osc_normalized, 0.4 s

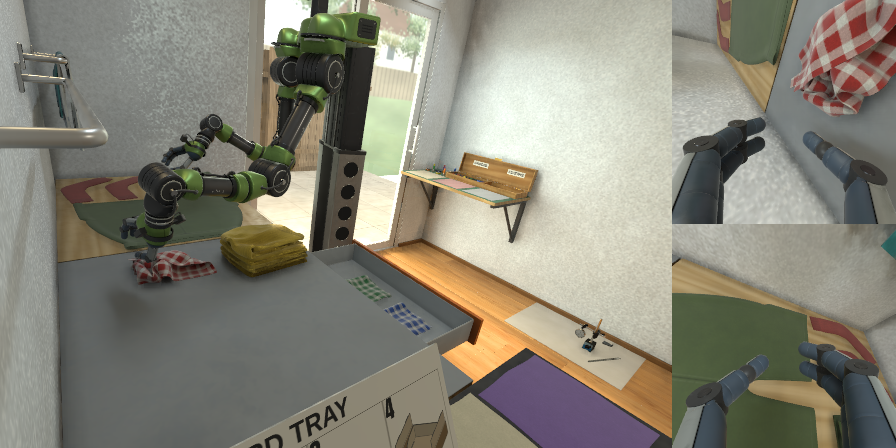R 550 -132 1018, 82 0 -57, 33 -82 47, 32, tips 0 -25 146, 12 24 147, -12 24 147. L 611 439 948, 47 -63 -61, -37 49 -79, 40, tips 0 29 145, 12 -28 146, -12 -28 147. Base. Camera 473 1374 1382, -38 -85 -36, -92 36 12

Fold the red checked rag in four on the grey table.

[-0.004, 0.004, -0.216, 0.000, 0.000, 0.000, 0.50, 0.000, 0.000, 0.000, 0.000, 0.000, 0.000, 0.000, 0.000, 0.000, -0.001, 0.003, -0.214, 0.000, 0.000, 0.000, 0.37, 0.000, 0.000, 0.000, 0.000, 0.000, 0.000, 0.000, 0.000, 0.000, 0.000, 0.000, 0.000]
